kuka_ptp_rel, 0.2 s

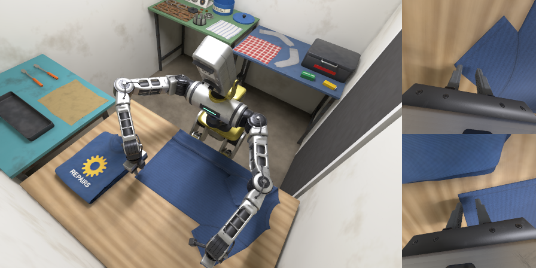R joints 106 33 -118 92 -76 71 -38, 480 -162 835, 0 0 -100, -100 -3 0, 30. L joints 84 33 -83 43 84 -89 -79, 595 343 832, -1 0 -100, -100 -3 1, 31. Torso joints 317. Base. Camera 766 313 1841, -53 -28 -80, -56 83 8

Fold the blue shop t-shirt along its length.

R: PTP_REL {A1 -1.81, A2 -0.35, A3 -0.36, A4 -1.44, A5 -0.70, A6 -1.14, A7 -0.30}
L: PTP_REL {A1 -1.06, A2 -1.69, A3 0.09, A4 -3.13, A5 -0.39, A6 1.48, A7 -2.19}
